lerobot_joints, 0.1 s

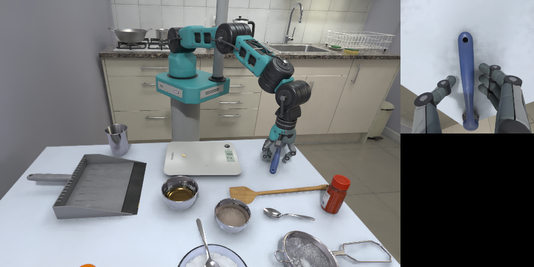R joints -76 77 43 -5 63 150, 160 643 27, -5 -3 -100, 35 -94 1, 36, tips 0 -26 122, 19 25 123, 0 25 123, -19 24 124. Camera 793 888 465, -63 -60 -50, -71 71 3
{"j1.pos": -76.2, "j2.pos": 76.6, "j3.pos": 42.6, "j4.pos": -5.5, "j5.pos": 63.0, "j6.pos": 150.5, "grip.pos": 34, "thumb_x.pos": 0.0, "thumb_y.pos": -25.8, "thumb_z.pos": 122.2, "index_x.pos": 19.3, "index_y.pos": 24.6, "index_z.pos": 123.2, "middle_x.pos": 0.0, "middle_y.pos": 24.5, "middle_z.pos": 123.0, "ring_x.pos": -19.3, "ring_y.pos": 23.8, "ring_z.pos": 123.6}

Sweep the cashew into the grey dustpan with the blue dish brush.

{"j1.pos": -76.3, "j2.pos": 77.4, "j3.pos": 42.7, "j4.pos": -5.3, "j5.pos": 62.1, "j6.pos": 150.4, "grip.pos": 24, "thumb_x.pos": 0.0, "thumb_y.pos": -19.8, "thumb_z.pos": 122.2, "index_x.pos": 19.3, "index_y.pos": 19.6, "index_z.pos": 123.3, "middle_x.pos": 0.0, "middle_y.pos": 19.5, "middle_z.pos": 123.0, "ring_x.pos": -19.3, "ring_y.pos": 17.8, "ring_z.pos": 123.6}
